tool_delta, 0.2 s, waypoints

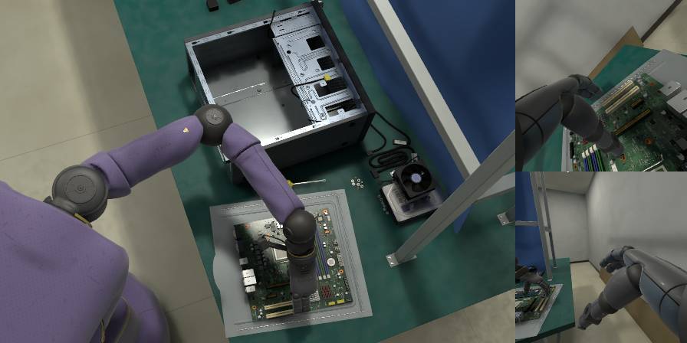R -130 1141 -59, 51 61 61, 86 -39 -33, 83, tips 17 -11 104, 26 92 107, 7 92 107. L 134 1345 275, 1 100 2, -21 -1 98, 83, tips 17 11 104, 26 -92 107, 7 -92 107. Camera 1400, 3 92 39, 100 -3 0

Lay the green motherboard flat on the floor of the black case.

R500500500 L502494518501500500500i500500500m500500500
